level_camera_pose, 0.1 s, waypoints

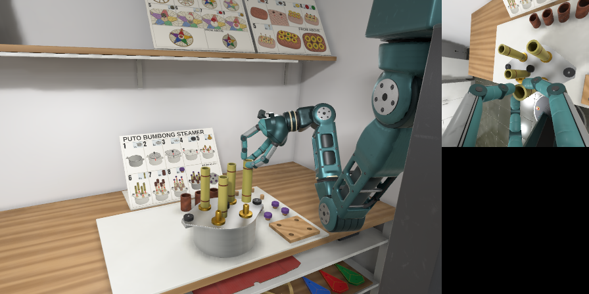R 82 279 829, -64 77 3, 77 64 -4, 20, tips 0 -9 146, 20 12 152, -19 11 152. Base. Camera 573, 1 28 96, 100 -2 0
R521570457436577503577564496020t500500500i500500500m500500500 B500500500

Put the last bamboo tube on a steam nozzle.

R521572457436576504576564496006t500499501i484491492m515491492
